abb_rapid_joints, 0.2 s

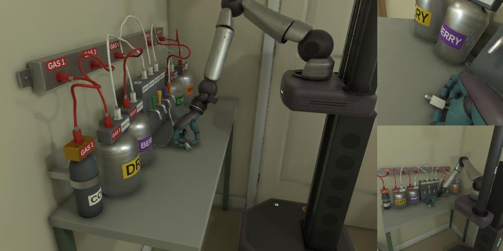R joints 20 67 35 110 156 11 166, 474 197 2, -18 25 -95, 82 57 0, 16, tips 18 26 106, 17 68 107, 6 44 75, -10 41 65, -22 39 59. Torso joints 698. Base. Camera 250 1084 508, 22 -88 -41, -97 -24 0
MoveAbsJ [20.4,67.2,35.3,109.8,156.0,11.4,165.7], vmax, fine, tool0;
g_MoveTo 15.8;
Set_thumb [17.7,25.5,105.9];
Set_index [17.2,68.5,107.5];
Set_middle [6.3,44.1,74.6];
Set_ring [-9.6,40.5,65.5];
Set_little [-21.7,39.4,59.4];
Set_torso [698.0];
Set_base [0.0,0.0,0.0];

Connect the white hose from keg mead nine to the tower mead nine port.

MoveAbsJ [20.0,68.3,34.8,109.4,155.8,12.1,165.3], vmax, fine, tool0;
g_MoveTo 15.6;
Set_thumb [17.6,26.1,105.9];
Set_index [17.2,68.5,107.4];
Set_middle [6.3,43.3,74.1];
Set_ring [-9.6,39.9,64.7];
Set_little [-21.4,39.3,58.9];
Set_base [0.0,-0.1,0.0];
